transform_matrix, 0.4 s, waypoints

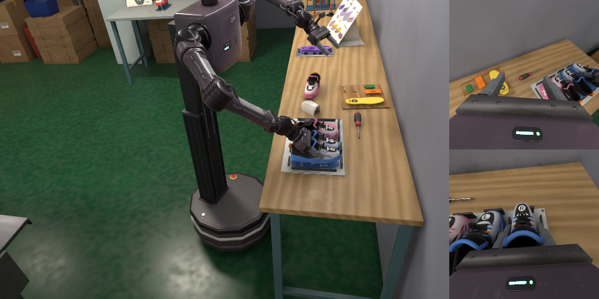R 603 -107 77, 73 25 -63, 32 -95 -1, 53. L 488 355 340, 79 -21 -57, -26 -97 0, 82. Base. Camera 969 -1314 1061, -47 65 -60, 85 51 -12
right matrix: 0.597 0.324 0.734 0.603 0.200 -0.946 0.255 -0.107 0.777 -0.005 -0.630 0.077; gripper: 0.053
left matrix: 0.555 -0.257 0.791 0.488 -0.147 -0.966 -0.211 0.355 0.818 0.000 -0.575 0.340; gripper: 0.082
base: 0.000 0.000 0.000

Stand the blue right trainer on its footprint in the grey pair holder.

right matrix: 0.598 0.323 0.733 0.602 0.201 -0.946 0.253 -0.107 0.775 -0.004 -0.631 0.054; gripper: 0.041
left matrix: 0.555 -0.257 0.791 0.488 -0.148 -0.966 -0.211 0.355 0.819 0.000 -0.574 0.340
